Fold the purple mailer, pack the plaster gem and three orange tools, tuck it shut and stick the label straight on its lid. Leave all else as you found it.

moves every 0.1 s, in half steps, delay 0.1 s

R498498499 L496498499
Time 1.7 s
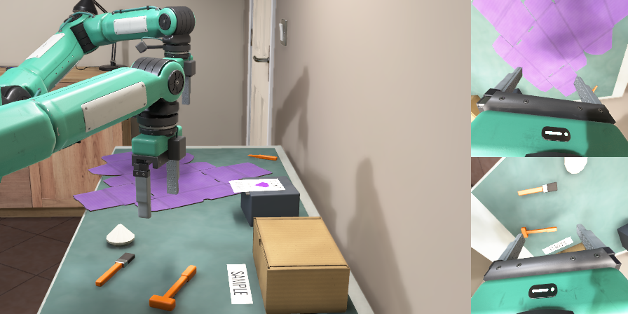C517 R469593484500600500529500596110e415552409 L465578612500600500528500596110e391537667

B499502504
B497506514
B494511528
B490517542
L497498503 B487522555
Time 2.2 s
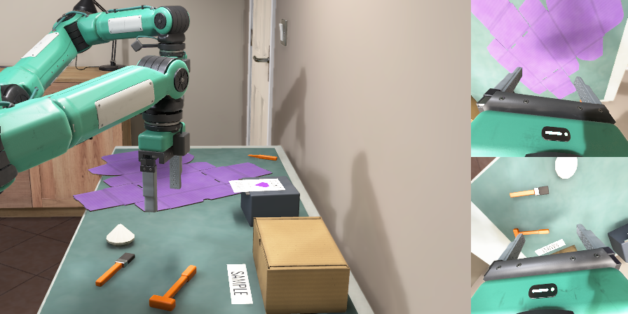C517 R470594499500600500522500598110e422552421 L457578626499600500521500598110e379537676

B484526563
R496498499 B482529571
B481531577
B481531579
B481531578
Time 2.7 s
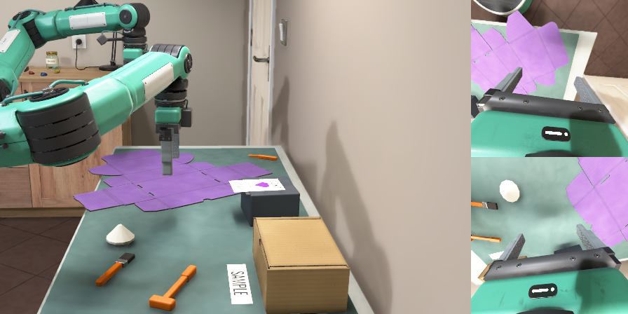C517 R466593552500600500496500600110e439552463 L421578671500600500496500600110e333537699

B482529573
B484526565
B486523558
B489518545
B493513533
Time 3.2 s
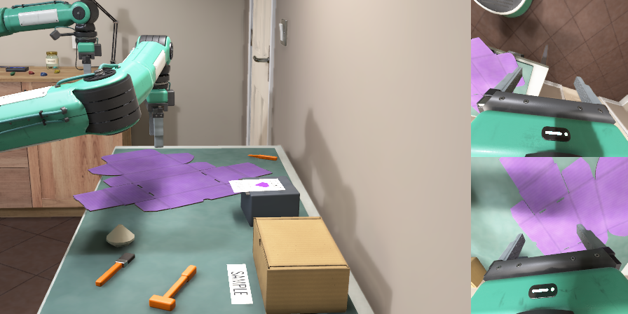C517 R451593595500600500474500597110e445552503 L381578702500600500474500596110e289536710

B496507518
hold
hold
hold
hold
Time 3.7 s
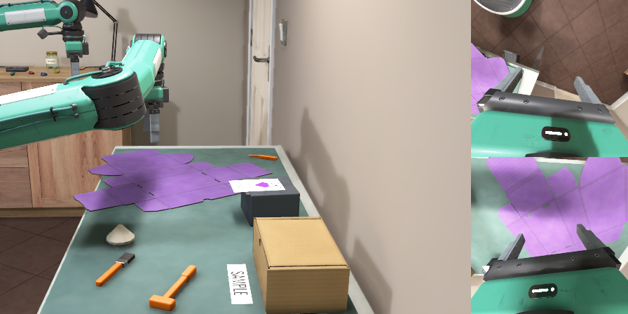C517 R449593600500600500471500596110e445552509 L375577705500600500470500596110e283536710

hold
hold
hold
hold
L498498499
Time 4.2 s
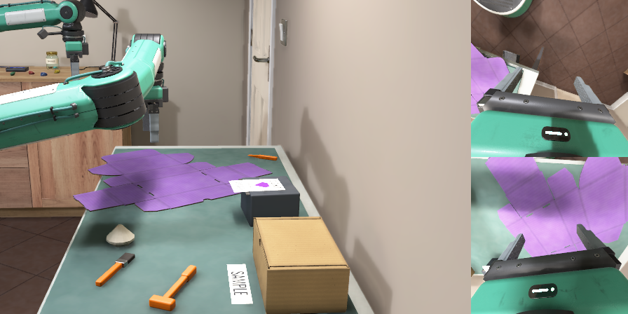C517 R449593601500600500471500596110e445552509 L375578705500600500470500596110e283536710

L499500504499498497500
L500500506498498495500
L502500511494498494500
L503502516493496491500
L505506521491494488500
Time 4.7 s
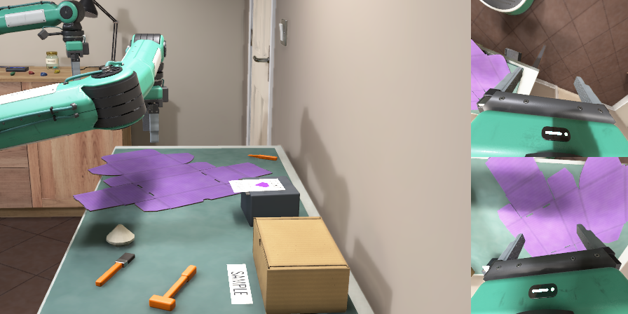C517 R449593601500600500471500596110e445552509 L375578708504600496469505595110e282541712

L508508524490494488500
L511512527488494487500e502560518
L517514529486494485500
L522520529483494483500
L529522527483496481500e515582518
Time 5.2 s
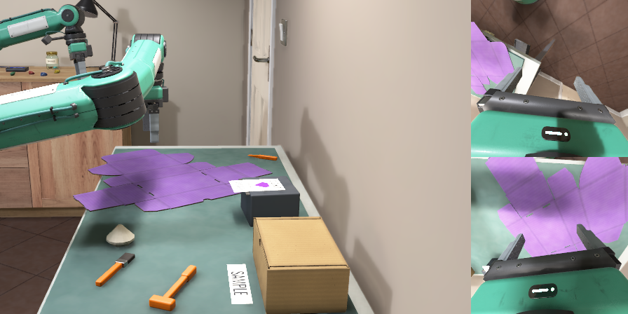C517 R449593601500600500471500596110e445552509 L380582716518597484465521591110e282557716

L536526525483498481500e527590518
L546528521481498483500e539594516
L554532515479500482500e552594516
L566532506479502482500e562590511
L580530497481504483500e582592508
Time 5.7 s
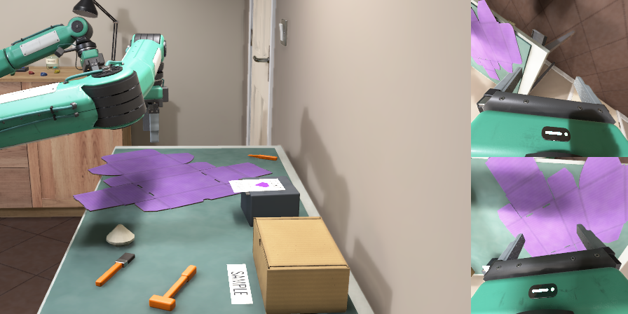C517 R449594601500600500471500596110e445552509 L393590722533588467470543585110e292580720

L593524484481506483500e596582505
L605520474482510485500e607574498
L614512460484512486500e615560492
L623504446486514486500e626548486
L627496431490518488500e635534478
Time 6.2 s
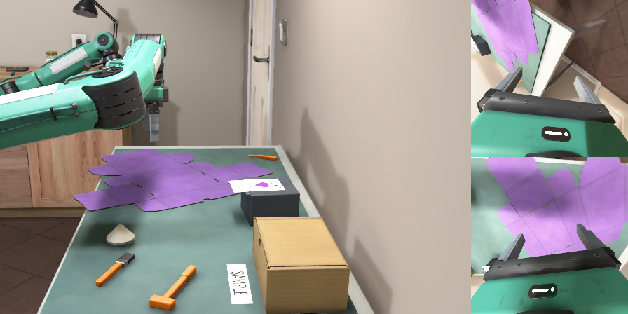C517 R449593601500600500471500596110e445552509 L420595714540577450484560579110e320597719

L630492415493522489500e640518471
L630490398499528491500e641500463
L626494384503536491500e641484457
L619502370511544493500e640470448
L605516367518550496500e633458441
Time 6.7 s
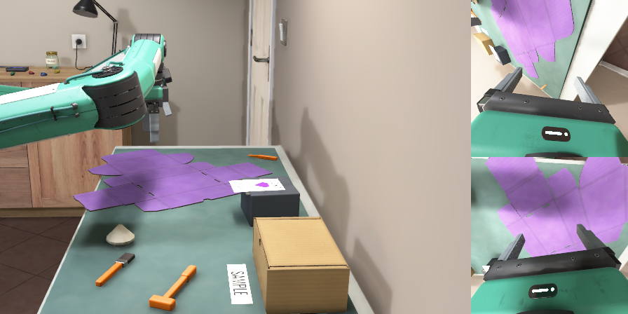C517 R449593601500600500471500596110e445552509 L454595688529574439511560579110e356596709

L586522372524552498500e617448440
L569526384527550497500e602444441
L555522399529548497500e590440439
L545516416529546497500e577438438
L539510427530544498500e572438434
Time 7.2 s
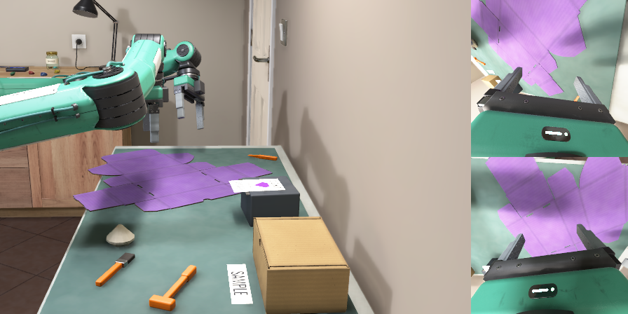C517 R449593601500600500471500596110e445552509 L472601659504587451548541577110e381581693

L532504441528538499500e563440437
L528498451528534499500e554436437
L524490462529532497500e545440440
L521486471527528497500e537448443
L517484481524524498500e532454446
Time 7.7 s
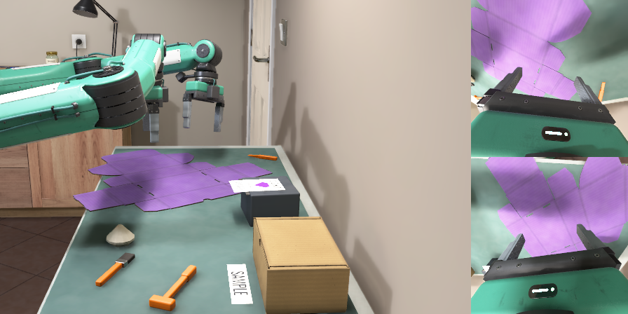C517 R449594601500600500471500596110e445552509 L480600647493596474571523566110e393565678

L514478486522522499500e529454449
L510480489520518499500e524466456
L509480493517514500500e519468458
L506486494513510498500e516476467
L503488497511508500500e512482472
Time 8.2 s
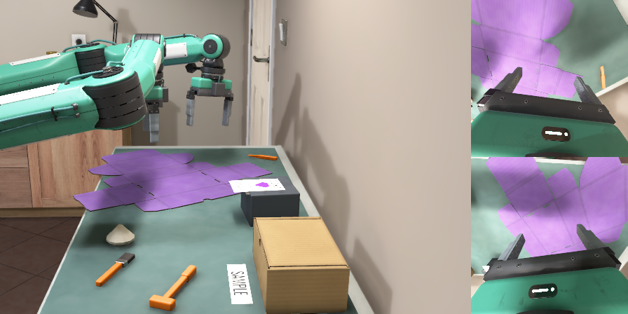C517 R449593601500600500471500596110e445552509 L483596645491599491581512557110e398555669

L501490498
hold
hold
hold
hold
hold
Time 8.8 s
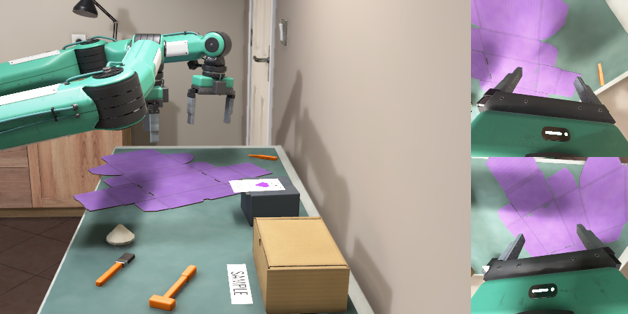C517 R449593601500600500471500596110e445552509 L484595645491599494582511556110e398554667

L496498499
L494496498
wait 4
R496498501
R490500503503504503500
R485500505504508506500
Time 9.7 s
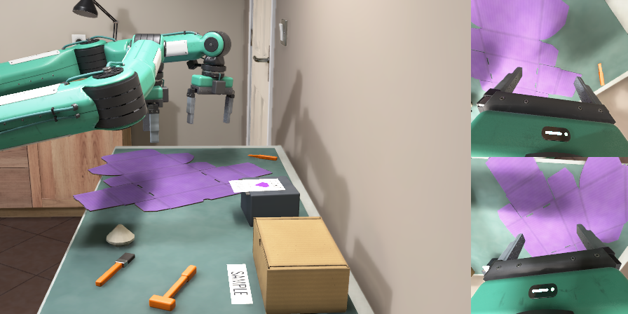C517 R448593601500600500471500596110e445552509 L483595645491599494582511556110e398554668

R482502508506512508500e500500500
R474502514509516512500e500498500
R468502518509520516500e501502498
R462504518510524520500e501506496
R457502521511528523500e501506496
